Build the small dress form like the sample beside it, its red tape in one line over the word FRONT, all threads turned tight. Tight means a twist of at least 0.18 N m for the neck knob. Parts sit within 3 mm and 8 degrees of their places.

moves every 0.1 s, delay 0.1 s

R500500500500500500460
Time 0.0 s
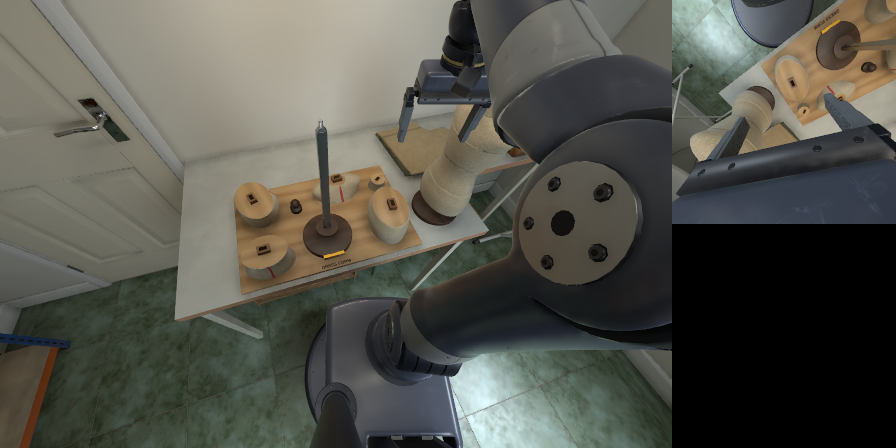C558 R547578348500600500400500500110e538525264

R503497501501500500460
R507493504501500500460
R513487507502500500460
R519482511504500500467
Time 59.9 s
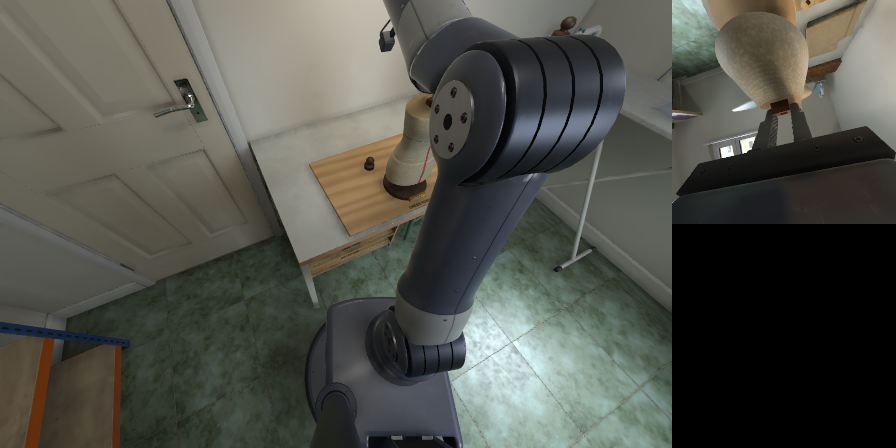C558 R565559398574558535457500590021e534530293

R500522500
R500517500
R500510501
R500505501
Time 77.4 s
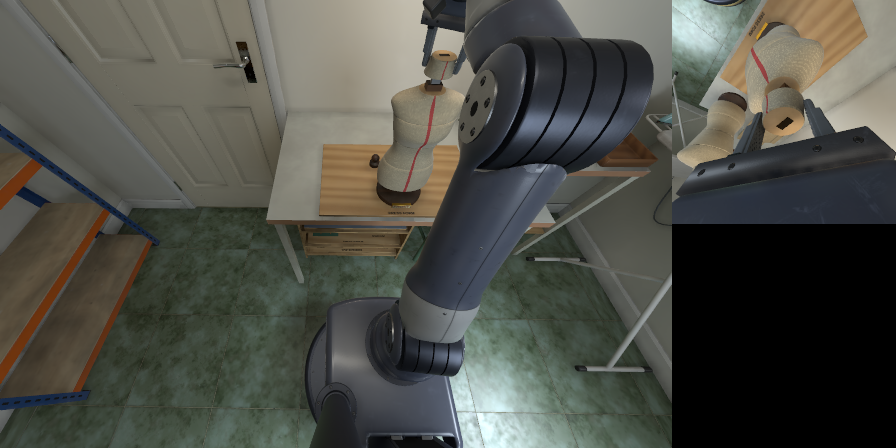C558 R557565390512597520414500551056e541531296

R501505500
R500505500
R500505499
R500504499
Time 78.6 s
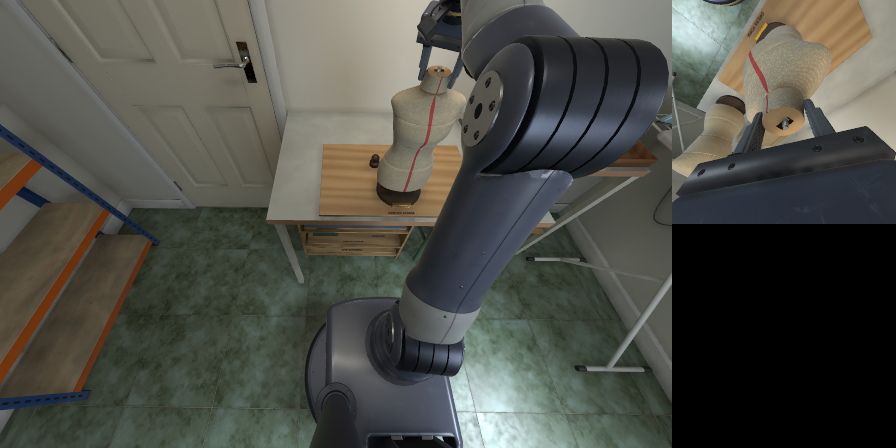C558 R557573390512597520414500551056e541530295

R500501500
hold
hold
R500500499500500500519
R500499499
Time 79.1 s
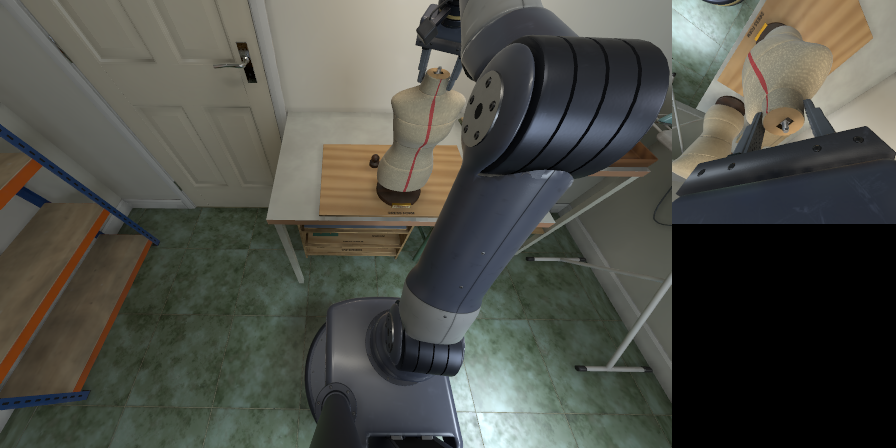C558 R557573390512597520414500551056e541530295

hold
R501497499
R500494498
R497491494
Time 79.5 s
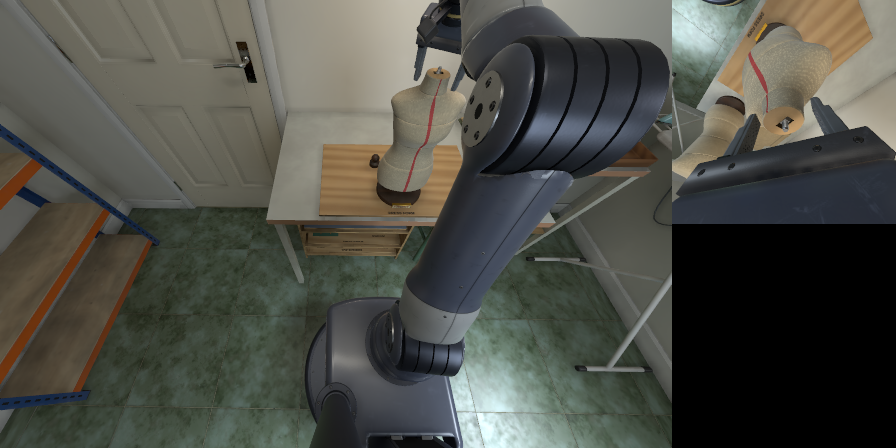C558 R557572390512597520414500551075e541530295

R490487485500502500500
R482487475500505500500
R473495467501509499500
R467507465501511499500
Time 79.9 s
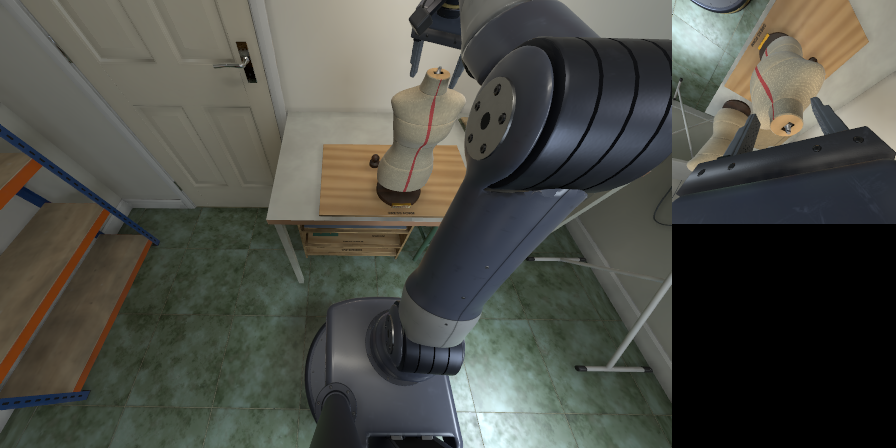C558 R549568380514597520418500557075e538527285

R464516474502514499500
R463522487503516498500
R466528503503517496500
R472533515503518496500
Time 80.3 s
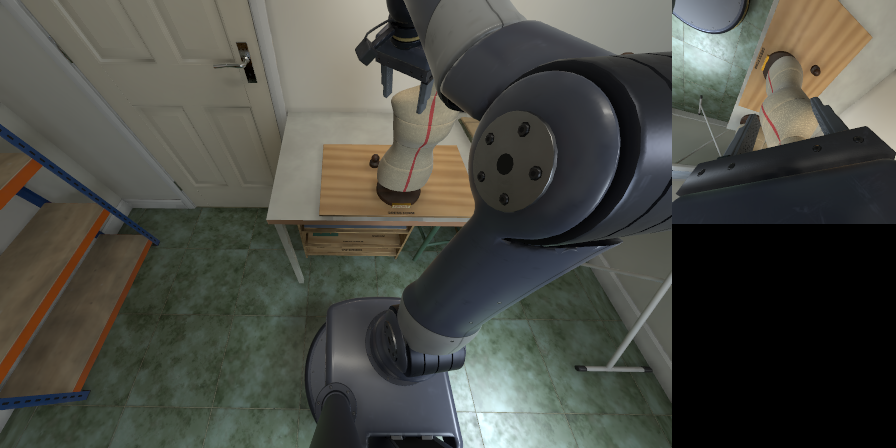C558 R533577374523595520433500574075e535526279

R478538523503518496500
R484541524504517496500
R488544525503517496500
R492545526503516496500
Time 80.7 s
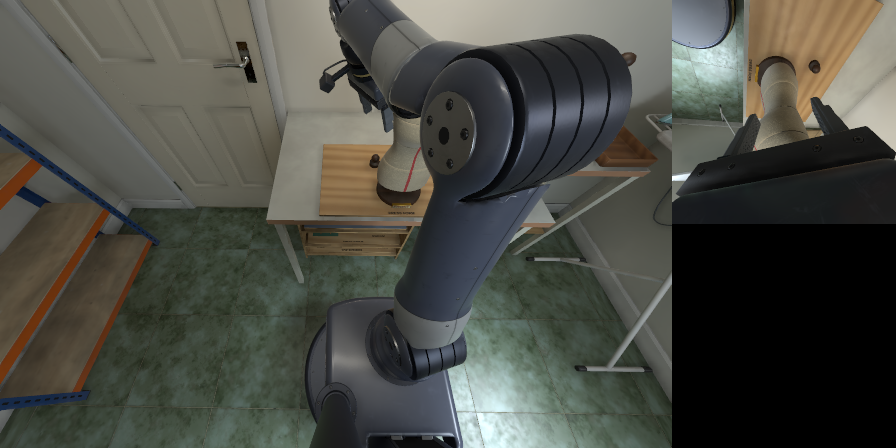C558 R526593383533593517452500588075e531529290

R496545528502515496500
R499543528502514496500
R501543529502513496500
R502543531501512496500
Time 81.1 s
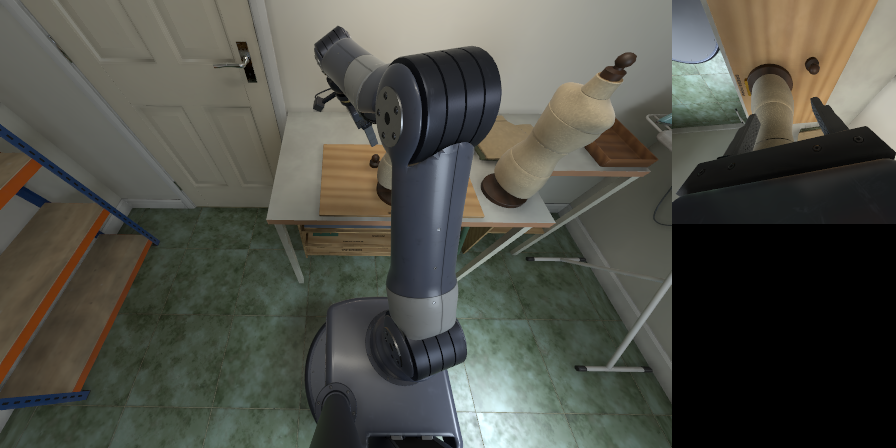C558 R524613395542590511473500596075e524537308

R505542531501511496500
R507542531501511497500
R510541530501510497500
R511541529501509497500
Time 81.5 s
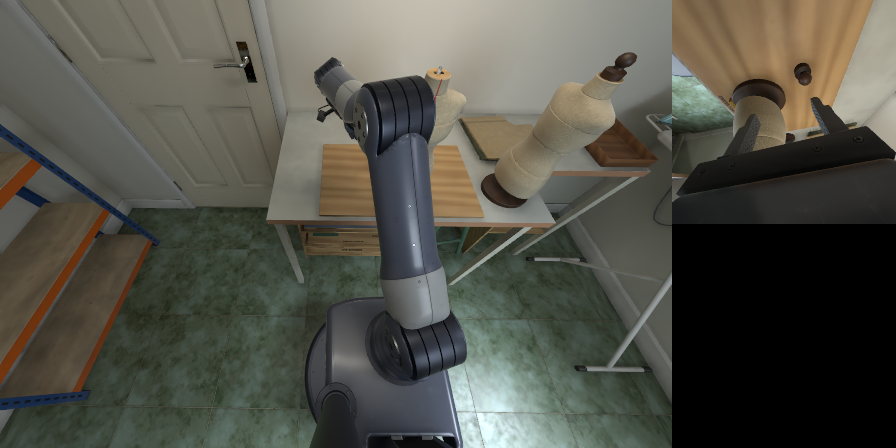C558 R526632409548587504491501600075e520552326

R511537524501508497500
R511530517501506498500
R509522511501503499500
R507517507500502499500
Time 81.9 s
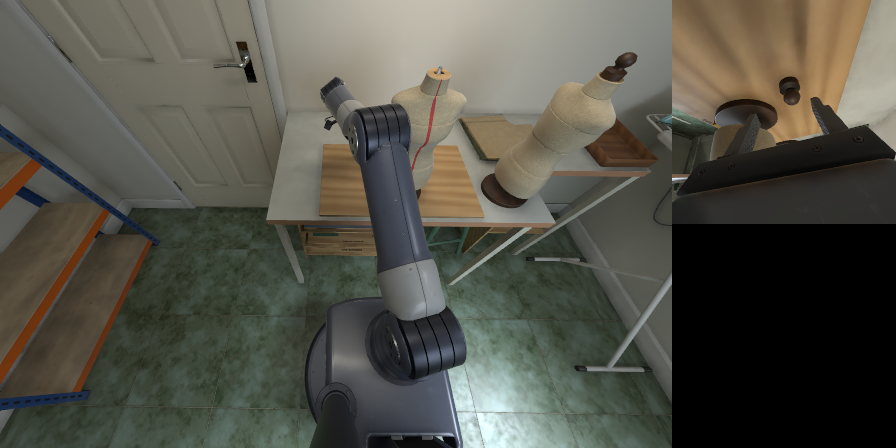C558 R531648419552585499502500600075e519572341

R506511503
R504506501
R503502500
R502501499
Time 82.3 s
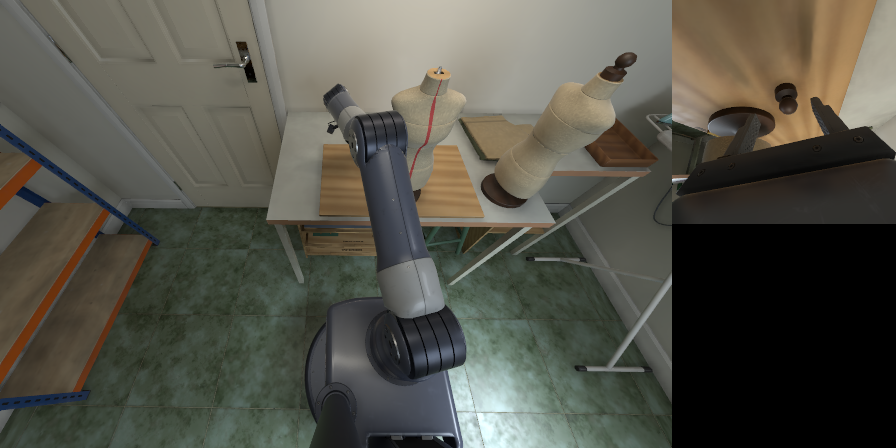C558 R532652421552585498503500600075e519575343

R501500499
hold
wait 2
R506508501
R512517502501501501500
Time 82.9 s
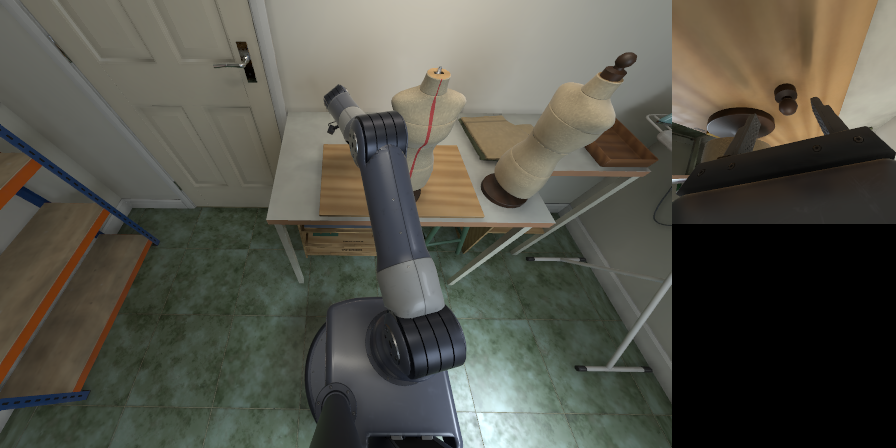C558 R533652421552585498503500600075e520576343

R514521502
R512520501
R509516500
R506509499
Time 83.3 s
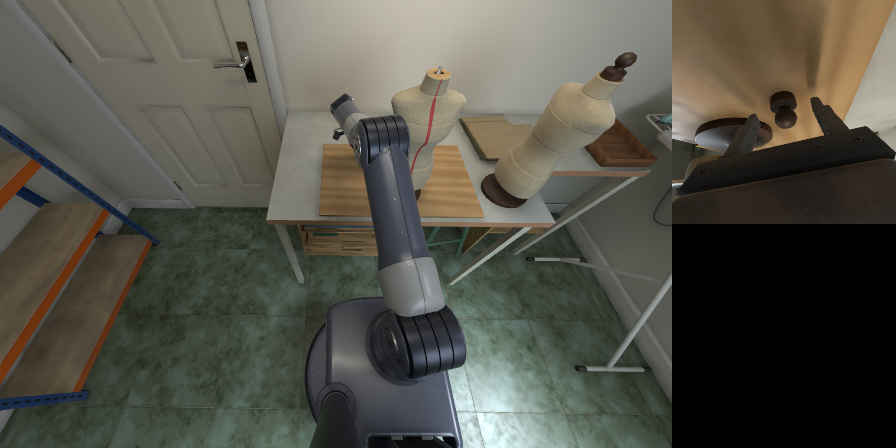C558 R537661422552586498504500600075e522579345

R503504499
hold
hold
hold
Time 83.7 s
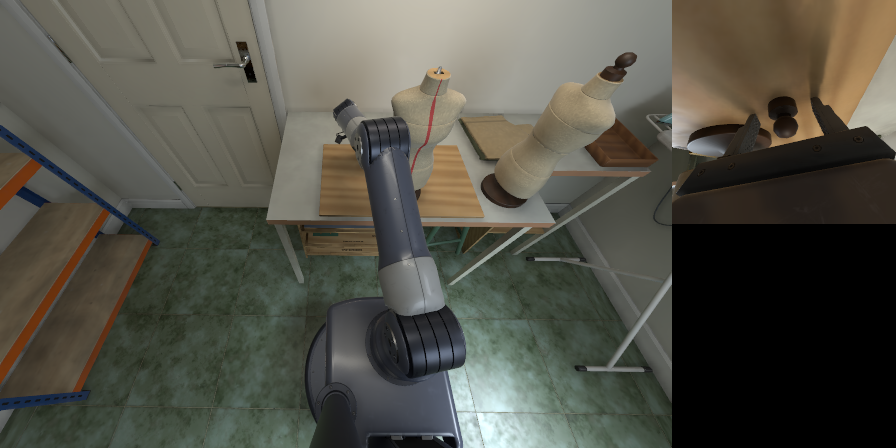C558 R539663422552586498504500600075e522580346

R501499499500500500460
R501499499500500500460
R501499499500500500460
R500499499500500500460
R500499499500500500460
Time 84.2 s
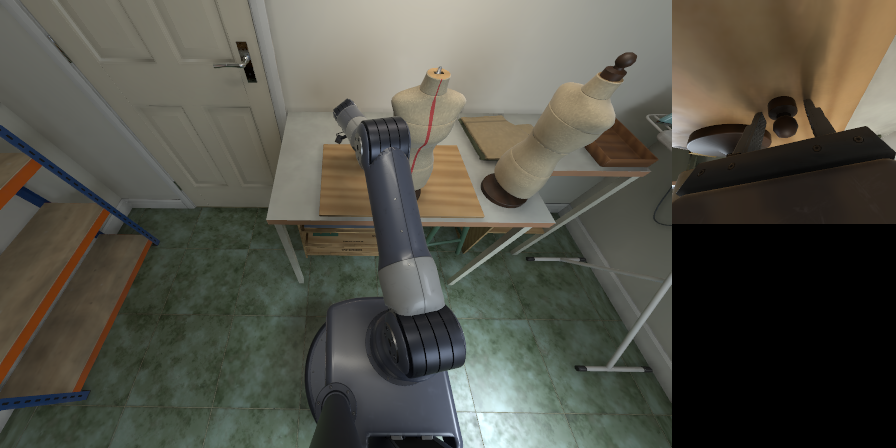C558 R539663422552585498504500600048e522580346

R500499499500500500460
R501499499500500500490
R501499499500500500490
R500495499500499500490
R499488500
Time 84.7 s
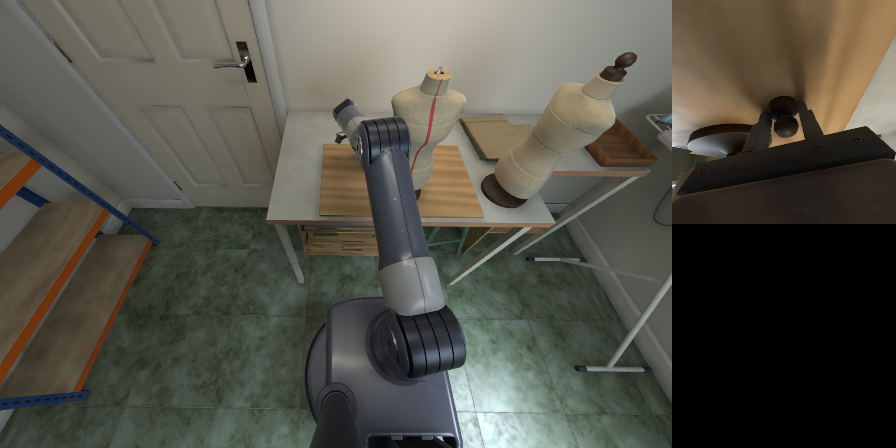C558 R539663421552585498504500600039e522579345

R496477501501495500500
R491467502500490500500
R487459503500484500500
R484456505500479500500
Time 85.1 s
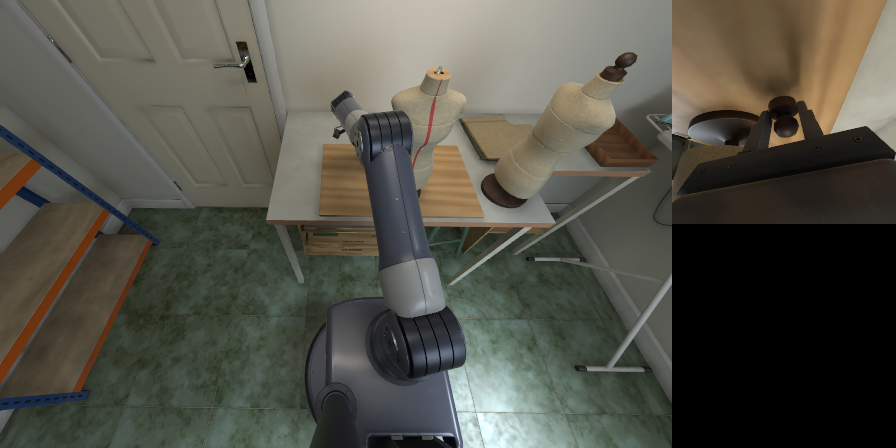C558 R536652423552585504493500600039e521571341

R485454505500475500500
R488455504500473500500
R491456504500472500500
R492458503500472500500
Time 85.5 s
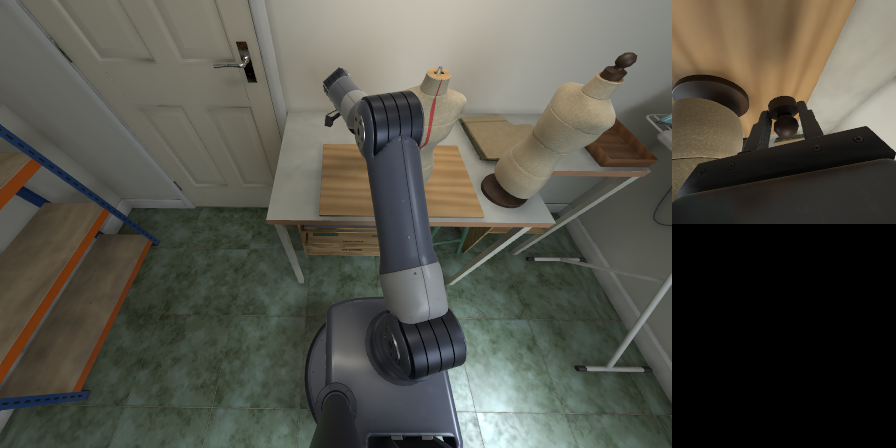C558 R530635425548585521460500592039e521560333

R492459502500472500500
R492460502500472500500
R492461501500472500500
R491462500500472501500
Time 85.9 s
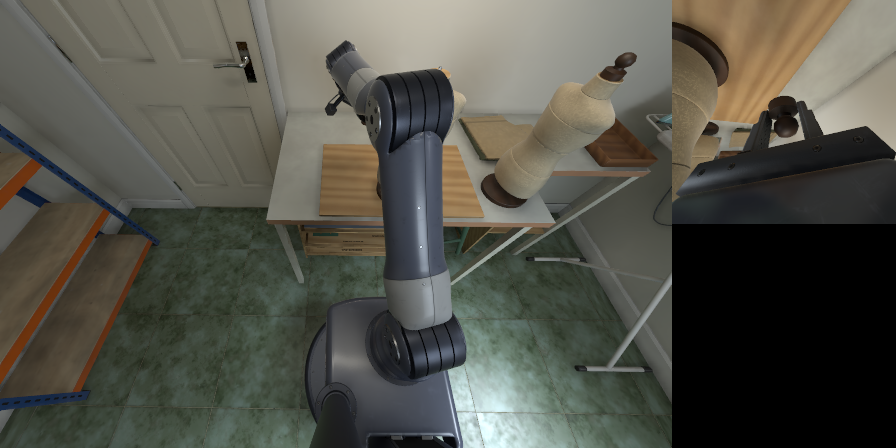C558 R526615427533585540422500563039e525546320

R491462499500473501500
R491463498500473500500
R491463498500472500500
R491465497500472500500
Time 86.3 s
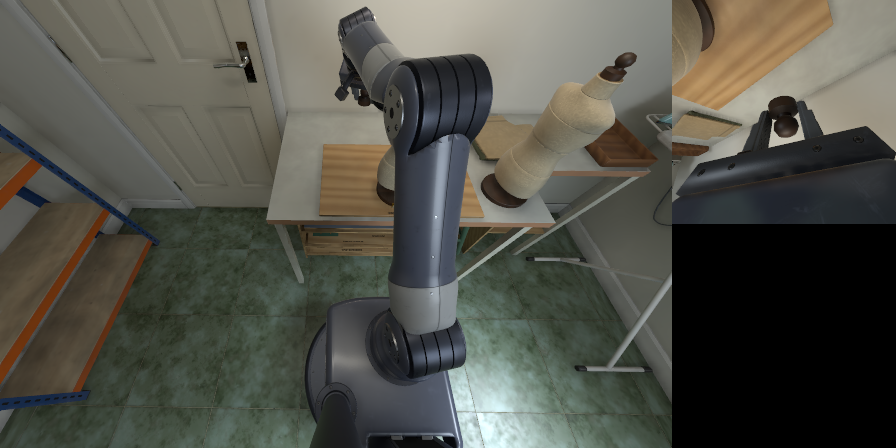C558 R521599426514585550404500526039e529540313

R493469496500475500500
R495476497500481500500
R497485498500488500500
hold
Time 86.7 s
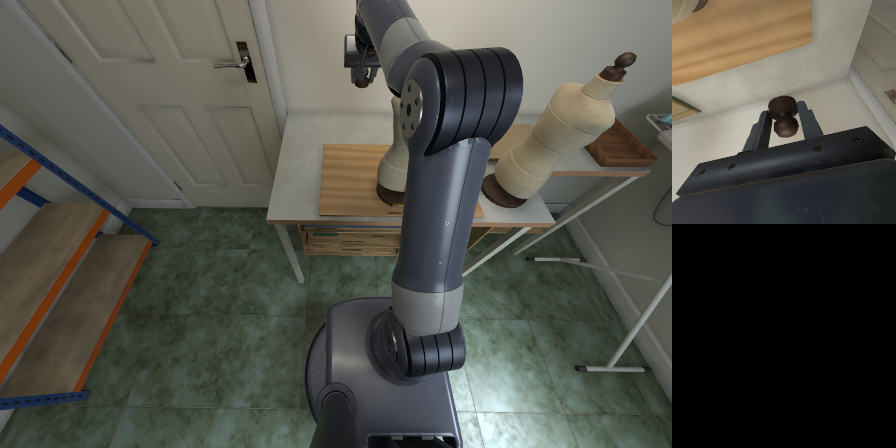C558 R518587426496585552400500494039e531538311

R500498499501499500500
hold
R501499499500500500500
hold
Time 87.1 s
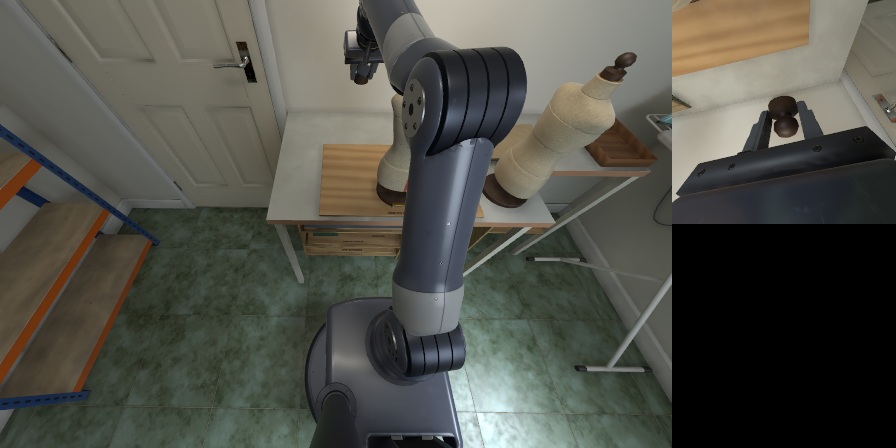C558 R518586426495585552400500491039e532538311

hold
R500498498
R500493498e500493500
R501485499e500485500
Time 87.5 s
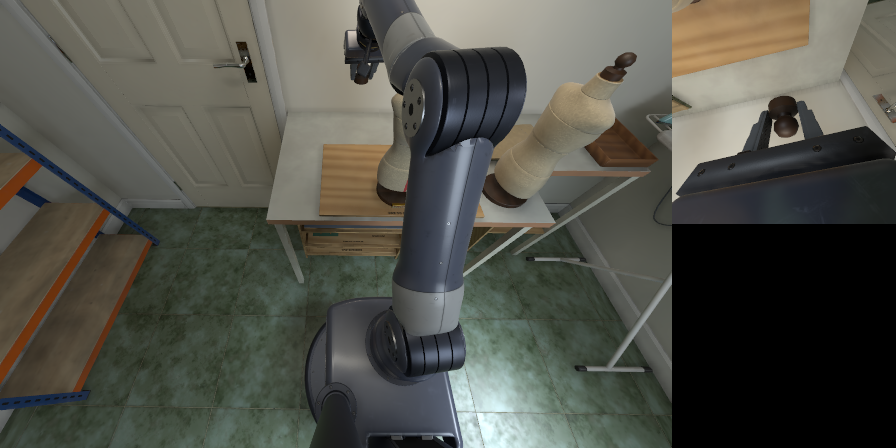C558 R518586425495585552400500491039e532538311

R501478499e500480500
R501474499e500480500
R501474499e500480500
R501477499e500480500
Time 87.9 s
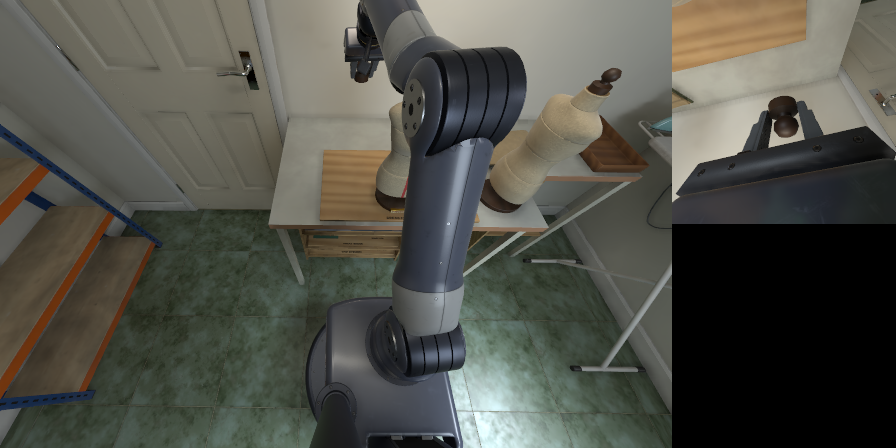C558 R518585426495585552400500491039e532538311

R501480499e500480500
R500481499e500480500
R500479499e500480500
R501479499e500480500
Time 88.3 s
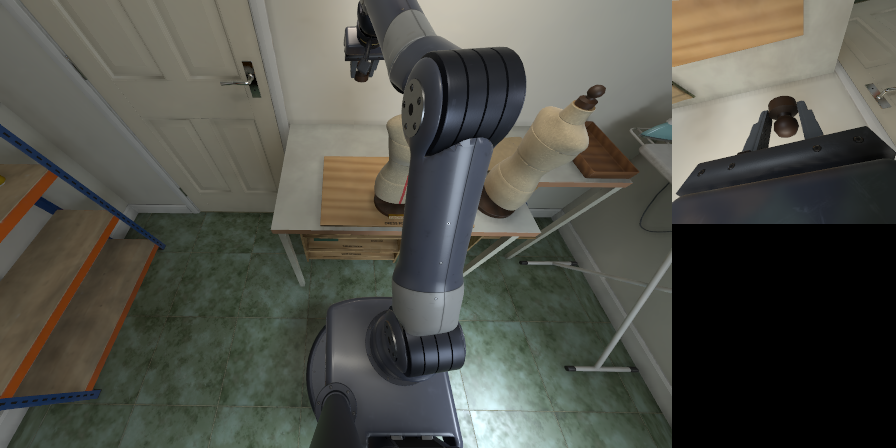C558 R518585426495585552400500491039e532539311

R501479499e500479500
R501479499e500479500
R501482498e500479500
R501489498e500483499
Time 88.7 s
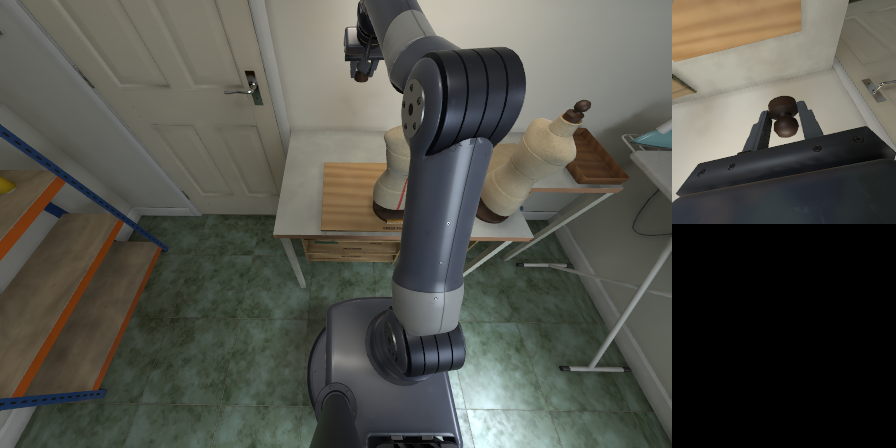C558 R518585426495585552400500491039e532538311

R501496499e500492500
hold
hold
hold
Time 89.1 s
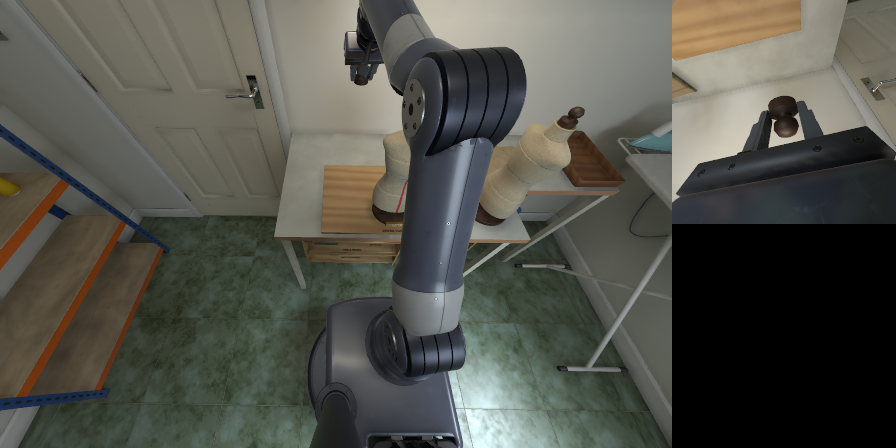C558 R518587426495585552400500491039e532538311

hold
R504497496500496500500
R508497492500492500500
R514496487501488500500
R518496484500484500500
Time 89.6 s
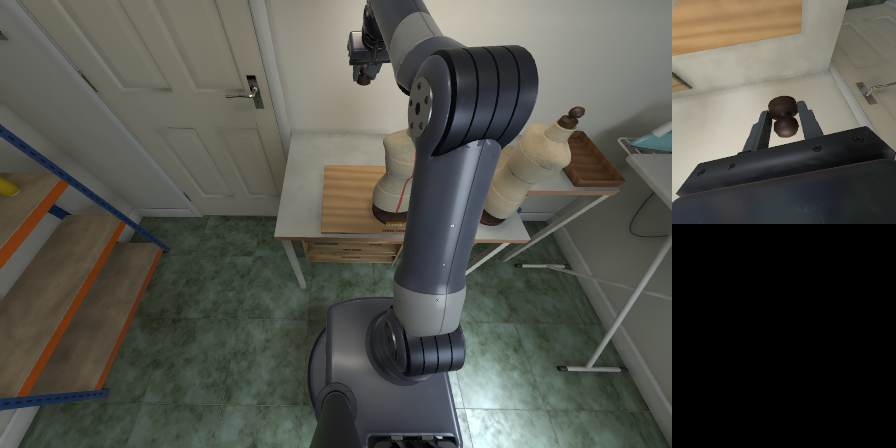C558 R521586423490585551402500480039e534536308

R522495480500480500500
R525495478500478500500
R525495477500478500500
R525497476500477500500
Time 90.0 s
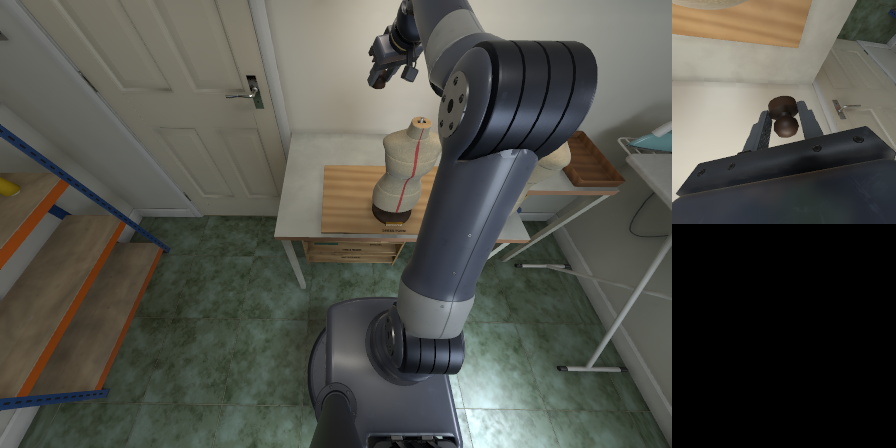C558 R531584414474585546413500451039e540533302

R526497474500477500500
R527497473500476500500
R526498474500476500500
R526500474500477499500
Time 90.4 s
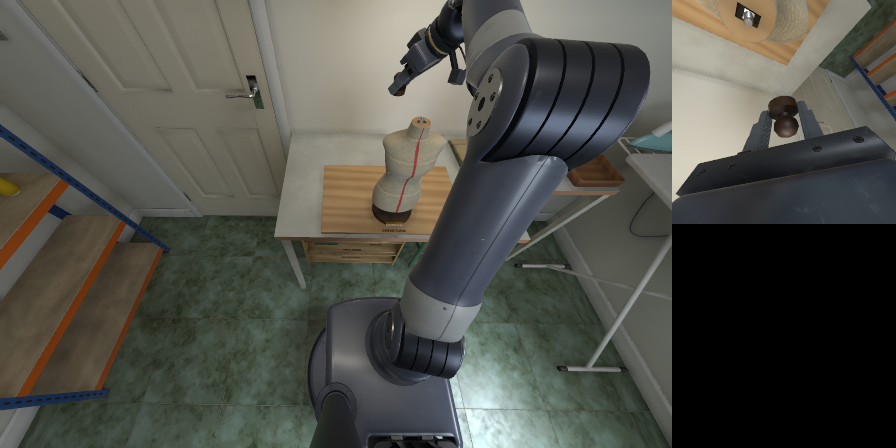C558 R541583404461585536432500426039e545533300

R522501477500480499500
R518502481499483500500
R514503486499487500500
R511504489500491500500
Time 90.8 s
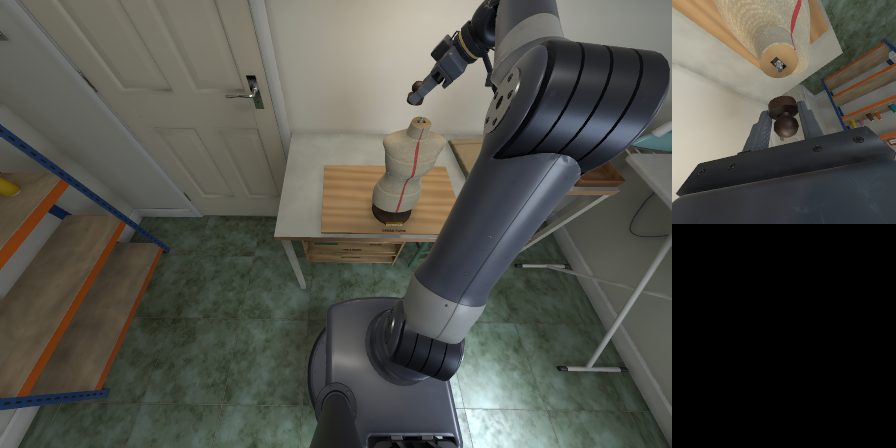C558 R551585395452585522458500409039e551534301

R506502492500494500500
R504501495500497500500
hold
R501500499500499499500
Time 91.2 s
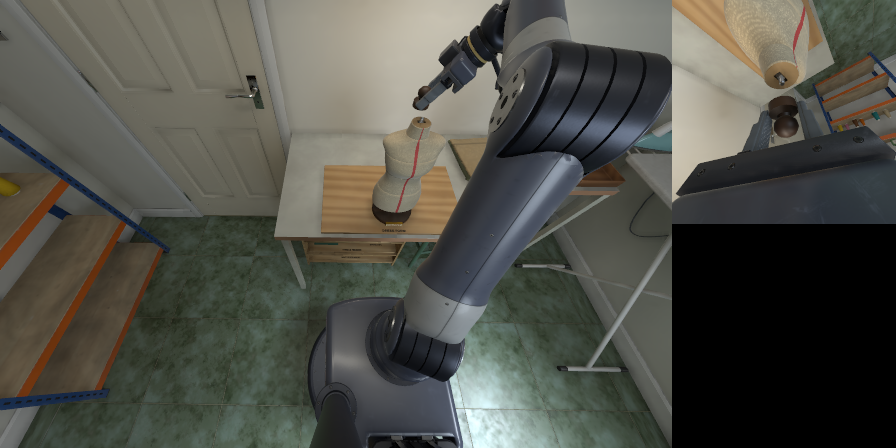C558 R553585393451585519463500407039e552534302

R500500499
R500500499500500500500
hold
hold
hold
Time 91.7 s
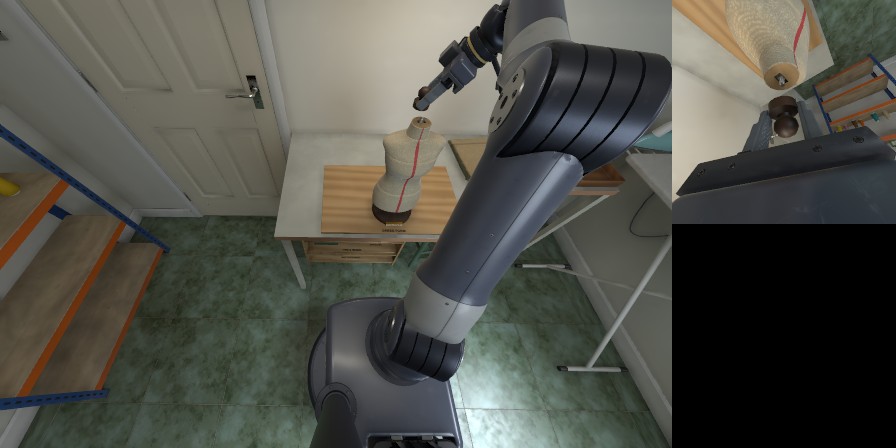C558 R553586393451585519463500407039e552534302

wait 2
R503501496
R505503493
R505505492
R504507494
R503508496499500499500
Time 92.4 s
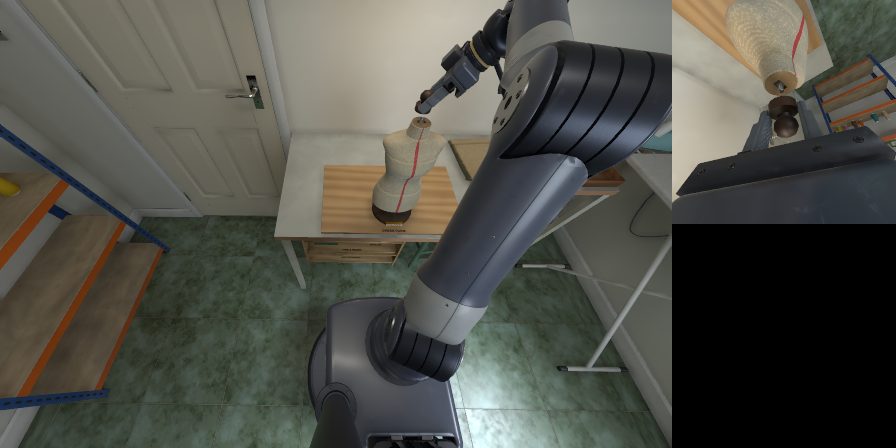C558 R555588390451585519464500407039e552533300

R502506497
R501503498
hold
hold
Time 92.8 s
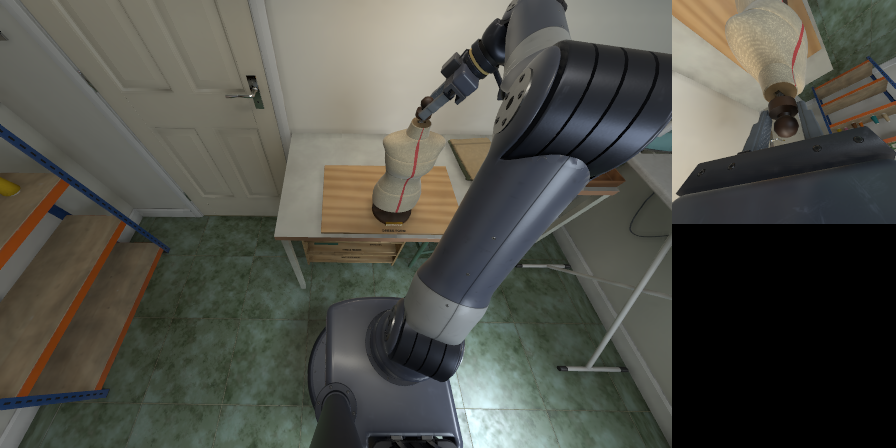C558 R555590389452586518463499407039e552533300

hold
R500501500
R500503500
R500504499
R500504499
